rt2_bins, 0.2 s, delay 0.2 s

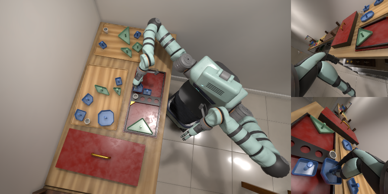R 469 -313 84, 1 0 -100, 99 16 1, 1, tips 13 29 105, 13 50 106, 5 37 54. L 440 97 151, 0 0 -100, -100 0 0, 81, tips 13 10 103, 18 -89 104, 3 -90 105. Base. Camera 692 -16 978, -22 -22 -95, -76 65 3

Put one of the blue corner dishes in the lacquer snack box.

0 128 128 127 128 128 128 255 128 128 128 128 128 128 128 128 128 128 128 128 128 128 128 0 128 128 128 128 128 128 128 128 128 128 128 128
